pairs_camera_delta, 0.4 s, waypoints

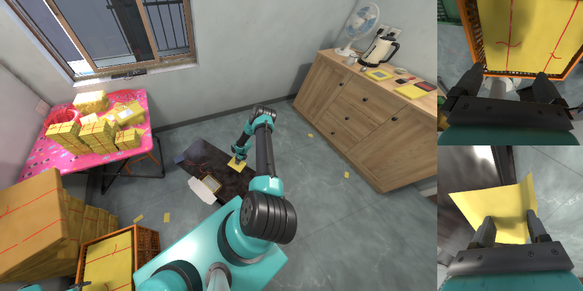R 173 129 1226, -11 70 70, 59 -52 61, 59. L -579 657 616, 0 59 81, -24 -78 57, 94. Camera 1492, 0 -59 -81

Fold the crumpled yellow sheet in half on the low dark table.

R: position x=+0 y=+4 z=+8 rotation rx=-7.2 ry=-3.9 rz=+2.9 grip=-6
